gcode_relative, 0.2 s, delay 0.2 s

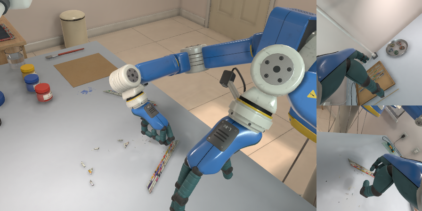R 442 -372 39, 0 0 -100, -25 97 0, 22, tips 17 21 106, 17 73 107, 6 44 74. L 611 -24 279, 0 0 -100, -100 0 0, 96, tips 15 12 123, 21 -106 124, 4 -106 125. Camera 878 190 692, -50 -64 -59, -79 61 1

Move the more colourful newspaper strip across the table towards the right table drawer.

T1 G91 G1 X5.4 Y17.3 Z-6.6 A0.3 B-0.2 C4.5 S22.4
